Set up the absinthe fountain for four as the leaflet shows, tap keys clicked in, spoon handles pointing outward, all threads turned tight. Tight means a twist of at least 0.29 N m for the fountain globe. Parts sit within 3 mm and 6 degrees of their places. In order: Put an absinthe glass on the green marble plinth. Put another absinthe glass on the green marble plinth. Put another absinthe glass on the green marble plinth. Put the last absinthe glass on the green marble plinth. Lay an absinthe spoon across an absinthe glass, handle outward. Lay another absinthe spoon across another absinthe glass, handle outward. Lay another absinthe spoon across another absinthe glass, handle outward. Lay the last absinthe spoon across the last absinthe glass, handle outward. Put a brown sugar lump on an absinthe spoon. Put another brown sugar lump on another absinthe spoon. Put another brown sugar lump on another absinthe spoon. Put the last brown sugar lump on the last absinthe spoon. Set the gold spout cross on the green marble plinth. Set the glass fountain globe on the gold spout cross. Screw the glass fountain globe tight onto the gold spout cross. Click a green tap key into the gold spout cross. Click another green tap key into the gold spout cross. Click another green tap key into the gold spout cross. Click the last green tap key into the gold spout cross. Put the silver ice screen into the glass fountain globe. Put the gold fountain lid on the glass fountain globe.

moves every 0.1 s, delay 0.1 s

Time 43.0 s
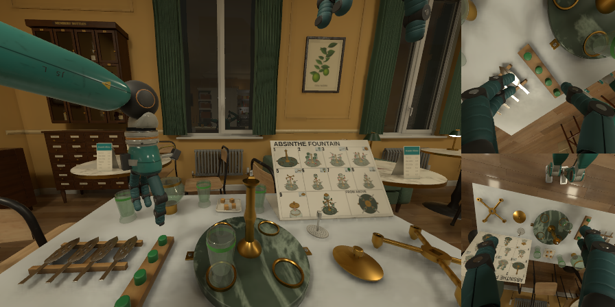C510 R545469304501600500405501470126t500425646i512574647m488574647e608445288 L454549330500600500575500433074t500546646i512455647m488455647e414473269 E483511

B509500482
B515500468
B521500455
B525500445
B529499436
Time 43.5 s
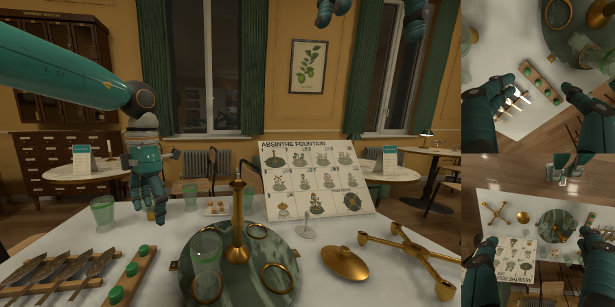C510 R545469304501600500405501470126t500425646i512574647m488574647e610445287 L454549330500600500575500433074t500546646i512455647m488455647e415473272 E483511

B532499430
B534499427
B534499427
B533499427
B531499432
